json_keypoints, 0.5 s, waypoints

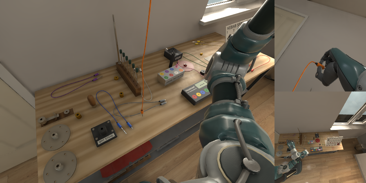R 391 -270 635, 78 39 -49, 50 8 86, 1, tips 18 34 106, 19 55 108, 6 45 63, -10 43 56, -22 41 51. Base. Camera 119 -44 595, 57 -33 -76, -51 -86 0
{"arm": {"points": [297.1, -316.9, 694.1, 385.7, -271.1, 626.5, 396.0, -269.5, 644.3], "thumb": [18.5, 34.4, 105.9], "index": [18.6, 55.4, 108.1], "middle": [6.5, 44.7, 62.7], "ring": [-10.5, 43.1, 56.1], "little": [-21.9, 41.4, 51.2]}, "base": [0.0, 0.0, 0.000]}

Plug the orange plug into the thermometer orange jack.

{"arm": {"points": [295.8, -318.5, 688.4, 384.3, -272.8, 620.8, 394.4, -271.2, 638.0], "thumb": [18.8, 47.8, 99.5], "index": [21.8, 40.3, 97.7], "ring": [-10.7, 43.4, 55.9], "little": [-21.2, 40.6, 51.9]}, "base": [0.3, 0.0, 0.000]}
